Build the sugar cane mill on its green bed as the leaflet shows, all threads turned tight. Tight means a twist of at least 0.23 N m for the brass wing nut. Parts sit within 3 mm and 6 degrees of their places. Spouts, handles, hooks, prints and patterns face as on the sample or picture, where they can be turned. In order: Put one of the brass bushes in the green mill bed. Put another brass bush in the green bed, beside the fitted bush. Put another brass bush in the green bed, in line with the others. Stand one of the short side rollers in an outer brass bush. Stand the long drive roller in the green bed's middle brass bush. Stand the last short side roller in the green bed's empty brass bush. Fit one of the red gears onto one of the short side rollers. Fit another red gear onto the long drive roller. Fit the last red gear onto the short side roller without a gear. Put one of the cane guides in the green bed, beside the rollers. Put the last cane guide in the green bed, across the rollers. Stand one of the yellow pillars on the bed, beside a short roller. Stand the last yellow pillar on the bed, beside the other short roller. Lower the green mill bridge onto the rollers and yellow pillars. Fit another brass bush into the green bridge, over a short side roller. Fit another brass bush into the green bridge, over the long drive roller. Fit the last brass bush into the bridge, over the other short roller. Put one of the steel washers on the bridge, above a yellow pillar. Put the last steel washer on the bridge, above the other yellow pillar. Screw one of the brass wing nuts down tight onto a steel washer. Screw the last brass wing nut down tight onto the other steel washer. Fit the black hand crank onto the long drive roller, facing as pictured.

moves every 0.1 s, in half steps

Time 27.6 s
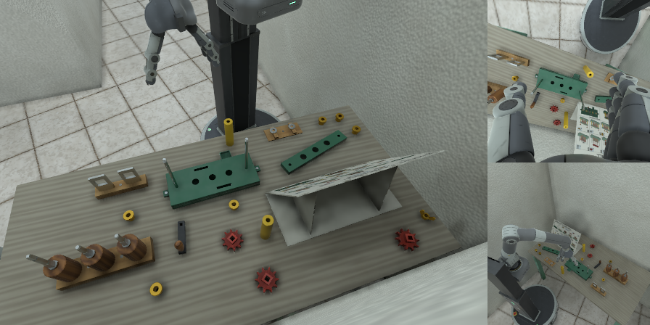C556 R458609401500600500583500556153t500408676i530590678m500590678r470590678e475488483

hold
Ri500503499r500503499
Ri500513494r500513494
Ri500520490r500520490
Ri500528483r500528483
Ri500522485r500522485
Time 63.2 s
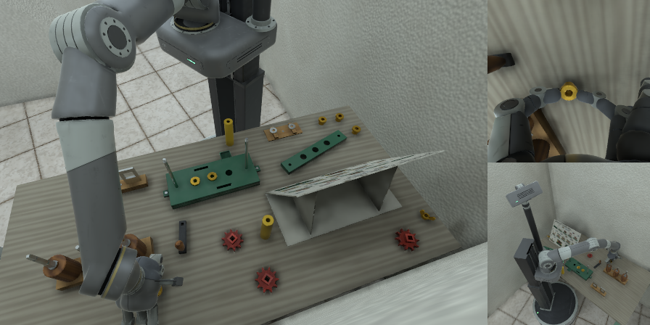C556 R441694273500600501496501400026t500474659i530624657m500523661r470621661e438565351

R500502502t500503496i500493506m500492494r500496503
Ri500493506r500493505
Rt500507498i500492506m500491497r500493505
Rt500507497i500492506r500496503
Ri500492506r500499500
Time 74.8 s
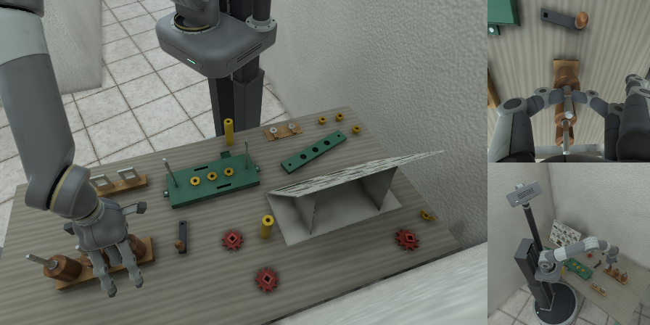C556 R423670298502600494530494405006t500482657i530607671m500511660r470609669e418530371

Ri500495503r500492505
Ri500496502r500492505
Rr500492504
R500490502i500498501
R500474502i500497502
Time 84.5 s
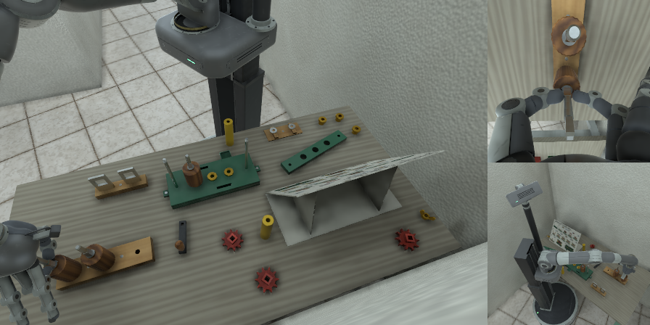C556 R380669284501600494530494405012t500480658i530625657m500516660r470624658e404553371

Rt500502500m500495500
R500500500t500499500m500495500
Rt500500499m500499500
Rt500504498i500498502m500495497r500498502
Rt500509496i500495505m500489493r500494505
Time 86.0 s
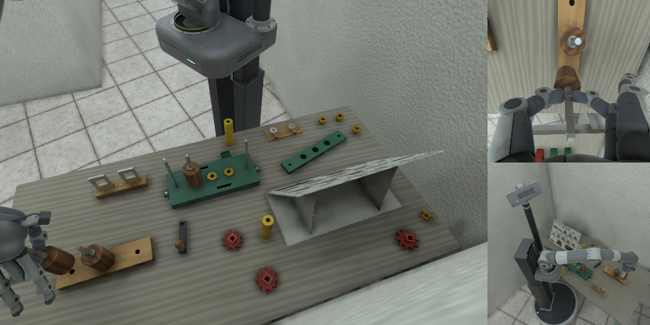C556 R380658287501600494530494405006t500483657i530602674m500512659r470606671e404542375

R521464575500498498500r500499500
R538462582500496498500r500502498
R556464580
R573472568502496500500
R583480556502496500500
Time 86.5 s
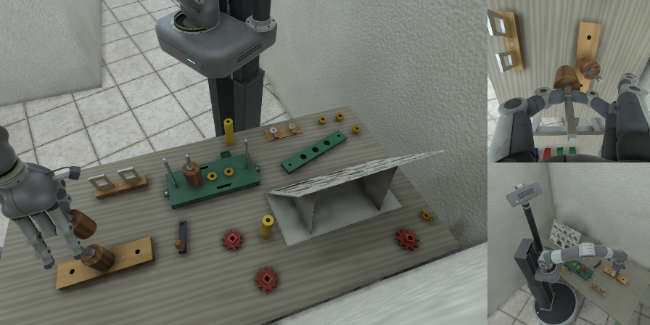C556 R395649309501600494533494406006t500483657i530602674m500512659r470601674e405521390

R593486548502496498500
R598490541502494498500
R597492536500494500500
R597494534500494500500
R599494535502494498500
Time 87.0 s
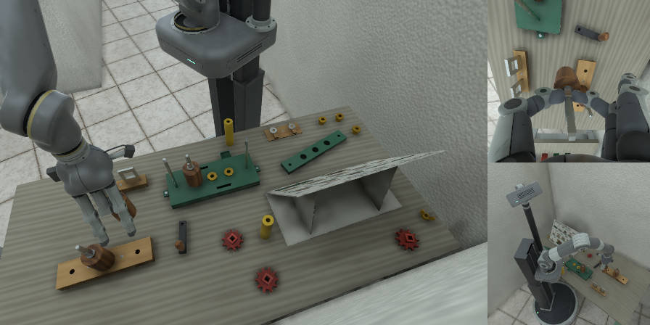C556 R419647319501600493538494408006t500483657i530602674m500512659r470601674e417508393

R600496533502494498500
R598498532500492500500
R597500536500492500500e539480499
R597500538500492500500
R596502540500492498500
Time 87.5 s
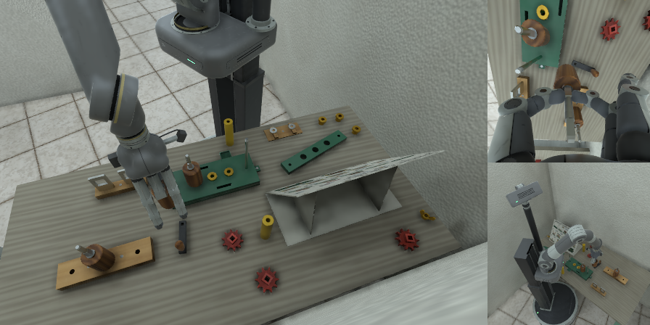C556 R449648330501600494545494411006t500483657i530602674m500512659r470601674e429501392

R596504542500492498500
R594506544500492500500
R588508551500492500500
R582512560502490498500
R568514570502490498500
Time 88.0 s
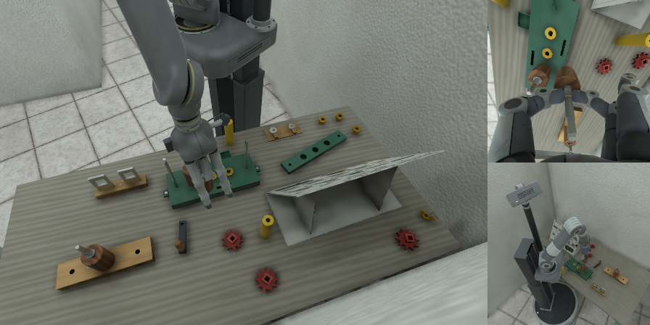C556 R471650342502600494551494414006t500483657i530602674m500512659r470601674e444497390

R551516578500490500500
R525514576500490500500
R496508564500492500500
R478506543500496500500
R475508524500498500500
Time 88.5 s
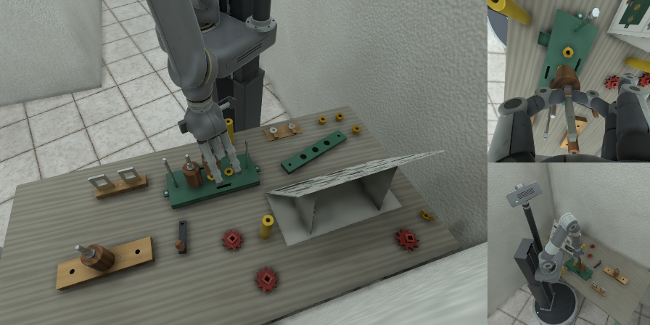C556 R475654360502600494557493418006t500483657i530602674m500512659r470601674e453493393

R484510509
R494510501502498500500
hold
R500500500500500500500
R500498502
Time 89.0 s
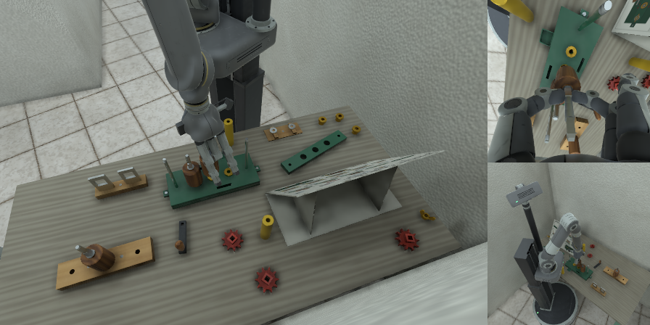C556 R474656361503600494558494419006t500483657i530602674m500512659r470601674e453494392

hold
hold
hold
hold
hold
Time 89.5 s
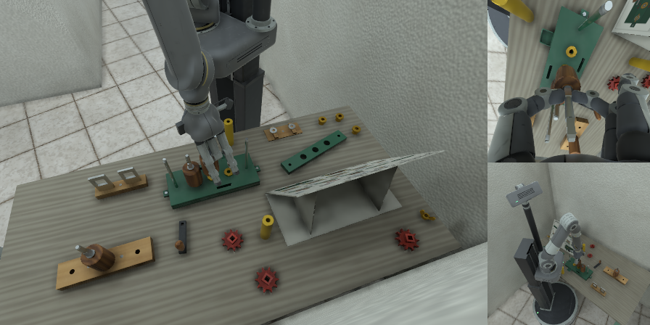C556 R474656361502600494558494419006t500483657i530602674m500512659r470601674e453494392

R500500500
hold
hold
R500498502
hold
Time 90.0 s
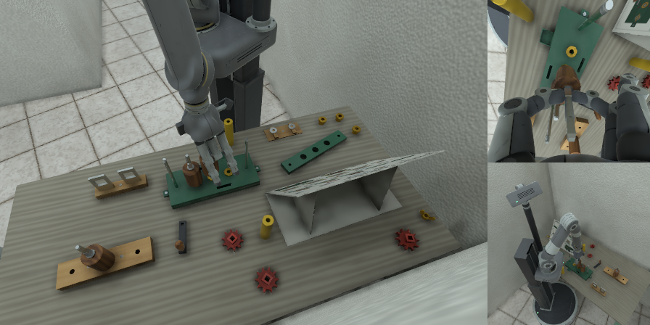C556 R474656361502600494558494419006t500483657i530602674m500512659r470601674e453494392

hold
R500506502
R499516504498498500500
R499518504
R500516502
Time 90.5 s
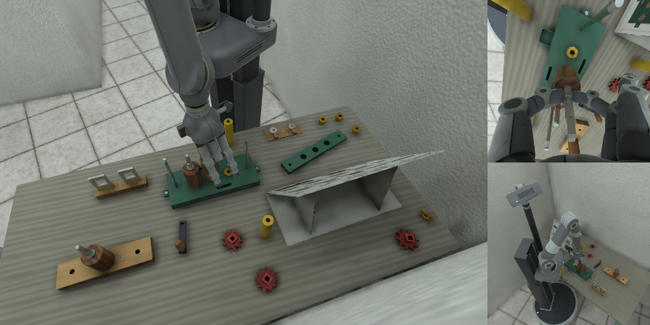C556 R474660361503600493559493420006t500483657i530602674m500512659r470601674e457495389

R498516502
R500516502
R500518500
R500522500
R500520500
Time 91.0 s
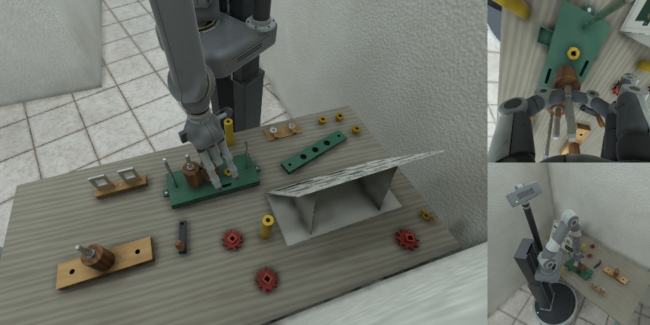C556 R474666362503600494559493420006t500483657i530602674m500512659r470601674e466499383

R500514500
hold
hold
hold
hold
hold
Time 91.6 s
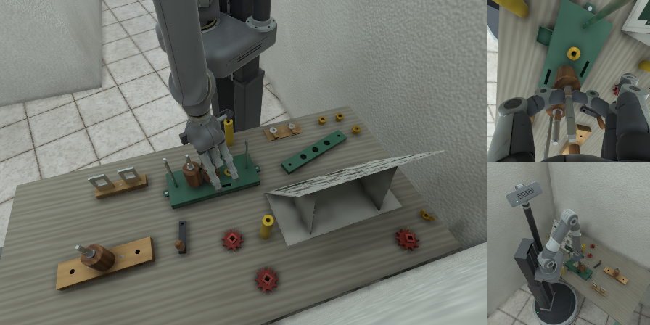C556 R474667362503600493559493420006t500483657i530602674m500512659r470601674e470501382

R500502500t500505498i500503498m500492496r500503498
R500498500t500500499i500501500m500499500r500501500
R500484500t500498500m500501500
R500470500t500497500m500502500
R498456502t500496500m500503499
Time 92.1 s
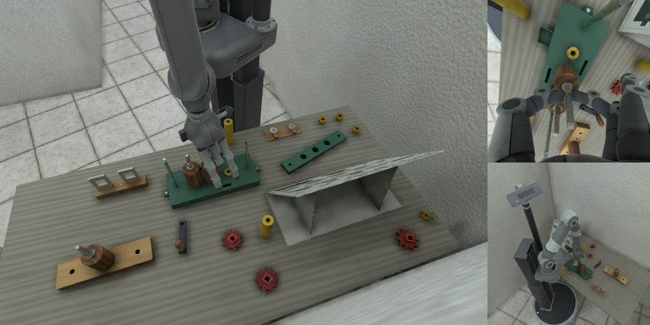C556 R474664361502600493559493419010t500481657i530602674m500514660r470601674e464498385

R498450500t500495500i500507496m500506499r500507496
R500444500t500497500i500513491m500506500r500513491e441468556
R500434500i500511492r500511492e458464572
R496432497t500496501i500510492m500505501r500510493e470464574
R486448487502502498500i500511491r500512490e472478552
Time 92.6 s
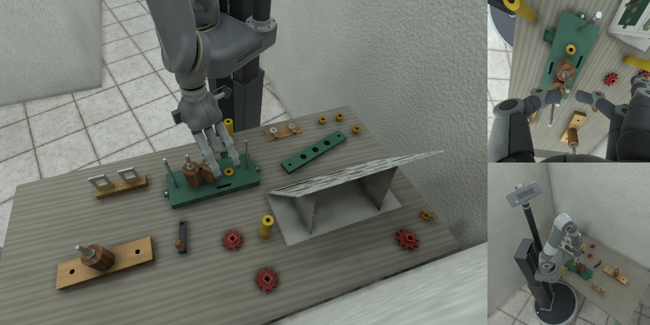C556 R473645361502600493559493420023t500476658i530615664m500522660r470616664e451488402

R469470470502504498500i500510492r500510492e469494523
R449488448500506498500t500498500i500507494m500502500e458510496
R431496432500506500500r500505496
R422502425500508500500r500503497
R423504423500510500500i500501499
